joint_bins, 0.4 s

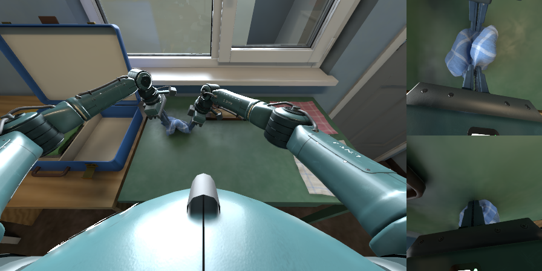R joints 70 -2 -82 37 -87 64 -58, 582 62 765, 0 43 -90, -100 0 0, 2. L joints 69 32 -73 71 80 -80 -58, 570 165 814, 5 -22 -97, -100 6 -6, 5. Torso joints 341. Base. Head 0 50. Camera 106 0 1265, 65 0 -76, 0 -100 0

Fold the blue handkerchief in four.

130 129 128 130 128 131 130 0 129 129 129 130 128 127 131 15 128 128 128 128 128 128
